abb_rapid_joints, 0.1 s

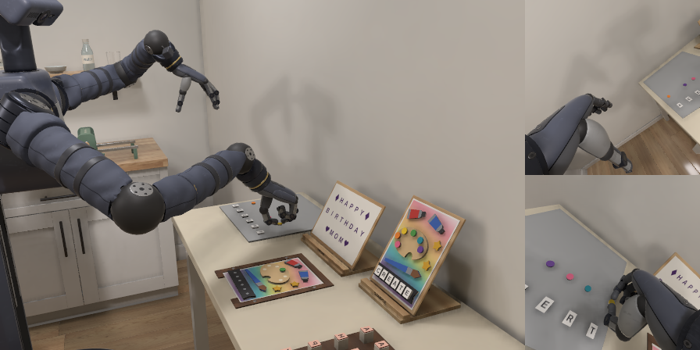R joints 54 45 -59 95 42 -66 43, 620 -233 22, 0 1 -100, 100 5 0, 1, tips 18 34 106, 19 57 108, 6 43 70, -10 40 61, -21 39 56. L joints 98 49 -71 120 72 -96 67, 498 168 280, 0 0 -100, -100 0 0, 96, tips 15 12 123, 21 -106 124, 4 -106 125, -13 -107 122, -28 -104 102. Torso joints 633. Camera 254 -1282 495, 28 91 -29, 95 -30 -4
T_ROB_R: MoveAbsJ [53.8,45.5,-59.3,95.3,41.6,-66.2,43.1], vmax, fine, tool0;
T_ROB_R: g_MoveTo 0.9;
T_ROB_R: Set_thumb [17.5,34.2,106.3];
T_ROB_R: Set_index [18.5,56.9,108.1];
T_ROB_R: Set_middle [6.5,43.5,69.6];
T_ROB_R: Set_ring [-9.9,40.0,61.4];
T_ROB_R: Set_little [-20.7,39.3,55.6];
T_ROB_L: MoveAbsJ [97.7,48.6,-71.1,119.9,71.7,-96.1,67.1], vmax, fine, tool0;
T_ROB_L: g_MoveTo 96.0;
T_ROB_L: Set_thumb [15.1,12.0,123.1];
T_ROB_L: Set_index [21.1,-105.7,124.2];
T_ROB_L: Set_middle [4.0,-106.2,125.3];
T_ROB_L: Set_ring [-12.5,-106.9,121.6];
T_ROB_L: Set_little [-28.1,-104.4,102.2];
Set_torso [633.2];

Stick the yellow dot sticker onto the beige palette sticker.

T_ROB_R: MoveAbsJ [52.4,51.3,-57.4,98.0,45.0,-64.7,40.6], vmax, fine, tool0;
T_ROB_R: g_MoveTo 0.1;
T_ROB_R: Set_thumb [18.4,40.0,102.9];
T_ROB_R: Set_index [19.8,50.8,105.2];
T_ROB_R: Set_middle [6.5,43.4,67.6];
T_ROB_R: Set_ring [-10.0,40.1,59.7];
T_ROB_R: Set_little [-20.8,39.3,54.3];
